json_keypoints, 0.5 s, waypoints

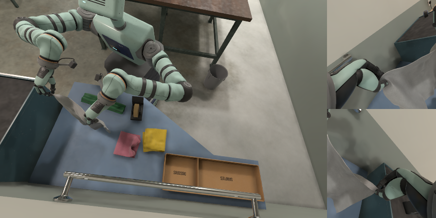R 588 6 295, 17 0 -99, 99 0 17, 0, tips 13 36 104, 17 48 105, 3 47 105. L 589 222 291, 17 -24 -96, -98 0 -18, 0, tips 13 -35 103, 17 -45 105, 4 -43 104. Base. Camera 674 526 875, -43 -13 -90, -49 86 11
{"right": {"points": [568.2, 6.7, 413.0, 578.2, 6.2, 293.0, 598.0, 6.2, 296.3], "thumb": [12.8, 36.0, 103.5], "index": [17.3, 48.2, 104.8], "middle": [3.2, 46.8, 104.7]}, "left": {"points": [568.3, 251.0, 406.1, 578.9, 222.0, 289.7, 598.6, 222.0, 293.2], "thumb": [12.8, -35.4, 103.2], "index": [17.5, -45.3, 104.8], "middle": [3.8, -43.3, 104.5]}, "base": [0.0, 0.0, 0.000]}

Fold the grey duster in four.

{"right": {"points": [567.6, 7.9, 412.8, 577.9, 6.3, 292.9, 597.6, 6.5, 296.2], "thumb": [13.3, 37.8, 102.3], "index": [17.1, 45.2, 103.7], "middle": [3.4, 45.2, 104.0]}, "left": {"points": [567.9, 250.9, 406.1, 578.8, 222.0, 289.7, 598.6, 221.9, 293.3], "thumb": [13.8, -44.8, 99.6], "index": [16.9, -37.5, 101.6], "middle": [4.0, -40.8, 102.6]}, "base": [0.2, 0.4, 0.000]}
